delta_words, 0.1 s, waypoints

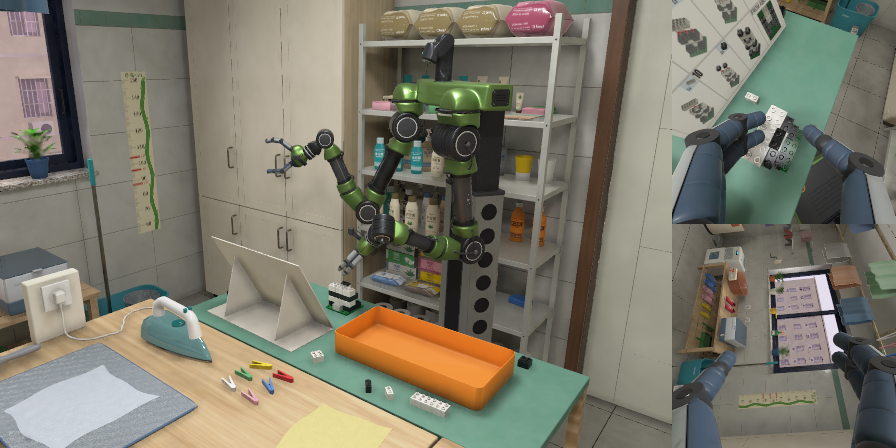R -268 375 2189, -100 0 0, 0 -100 0, 106, tips 0 -63 146, 12 61 147, -12 61 147. L 34 691 1768, -61 77 18, 32 3 95, 40, tips 0 29 145, 12 -28 146, -12 -28 147. Base. Camera 840, 0 29 96, 100 0 0

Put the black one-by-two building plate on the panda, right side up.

R right 0 tipaway 0 close 1t500500500i500500500m500500500 L right 1 down 1 near 1 tipaway 10 ccw 13 tipright 11 open 1t500500500i500500500m500500500 B500500500
